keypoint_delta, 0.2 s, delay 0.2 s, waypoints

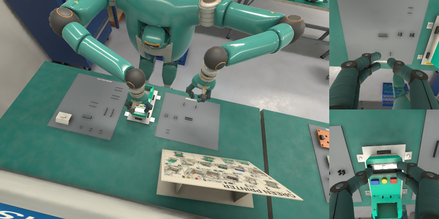R -70 691 355, 0 100 0, -98 0 21, 47, tips 0 -31 145, 12 33 147, -12 33 147. L 188 593 374, 0 100 0, -98 0 20, 12, tips 0 15 146, 12 -14 147, -12 -14 147. Base. Camera 761, 7 89 46, 100 -8 0

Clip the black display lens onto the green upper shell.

R497518500487500503517500497t500508498i500492499m500492499 L498499498506501499497501501t500500500i500500500m500501500 B500501500
